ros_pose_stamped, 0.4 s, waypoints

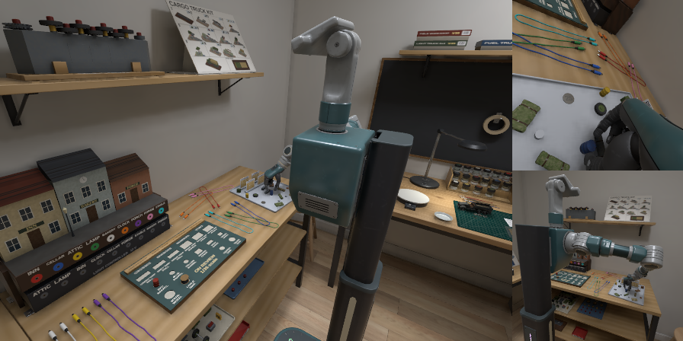R 435 -426 39, 0 0 -100, 71 71 0, 14, tips 15 27 124, 15 67 126, 6 44 74, -10 40 66, -21 39 59. Base. Camera -118 651 680, 48 -78 -40, -85 -53 2
pose: {position: {x: 0.4353, y: -0.4255, z: 0.0394}, orientation: {x: 0.383, y: 0.924, z: -0.002, w: 0.001}}
gripper: {position: 0.0138}
thumb: {thumb_x: 0.0148, thumb_y: 0.0267, thumb_z: 0.1240}
index: {index_x: 0.0152, index_y: 0.0674, index_z: 0.1256}
middle: {middle_x: 0.0059, middle_y: 0.0436, middle_z: 0.0740}
ring: {ring_x: -0.0100, ring_y: 0.0404, ring_z: 0.0655}
little: {little_x: -0.0211, little_y: 0.0387, little_z: 0.0592}
base: {forward: 0.0000, left: 0.0000, turn_left: 0.000}

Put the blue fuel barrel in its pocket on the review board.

pose: {position: {x: 0.4356, y: -0.4256, z: 0.0256}, orientation: {x: 0.383, y: 0.924, z: -0.002, w: 0.001}}
gripper: {position: 0.0134}
thumb: {thumb_x: 0.0150, thumb_y: 0.0267, thumb_z: 0.1240}
index: {index_x: 0.0149, index_y: 0.0673, index_z: 0.1248}
middle: {middle_x: 0.0062, middle_y: 0.0433, middle_z: 0.0737}
ring: {ring_x: -0.0100, ring_y: 0.0400, ring_z: 0.0660}
little: {little_x: -0.0207, little_y: 0.0388, little_z: 0.0586}
base: {forward: -0.0001, left: 0.0001, turn_left: 0.000}
